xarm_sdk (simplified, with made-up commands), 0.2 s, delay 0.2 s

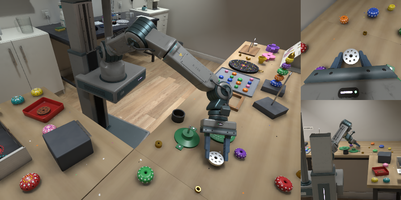R 729 -300 34, 28 -69 -66, -93 -37 0, 50. Camera 675 -731 525, -35 72 -60, 88 47 6
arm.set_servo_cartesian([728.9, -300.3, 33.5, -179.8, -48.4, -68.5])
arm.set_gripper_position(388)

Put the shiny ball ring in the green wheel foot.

arm.set_servo_cartesian([693.3, -283.0, 104.2, -179.8, -48.4, -66.2])
arm.set_gripper_position(311)
